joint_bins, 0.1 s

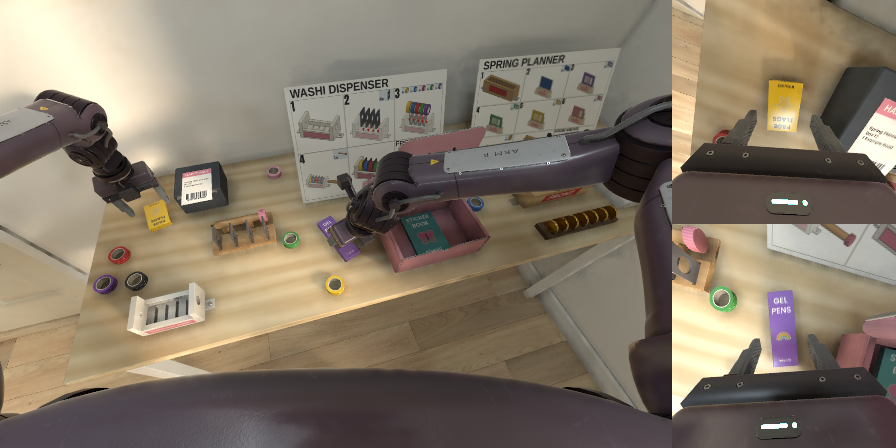R joints 92 27 -116 106 -47 -21 129, 486 -20 61, 34 23 -91, 56 -83 0, 67. L joints 91 48 -120 51 -64 16 128, 577 493 58, 6 4 -100, 51 -86 0, 77. Torso joints 742. Base. Head 0 56. Camera 128 2 640, 56 0 -83, 0 -100 0

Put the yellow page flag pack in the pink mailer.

124 126 127 124 131 127 125 155 124 125 128 123 131 129 127 179 128 128 128 128 128 128
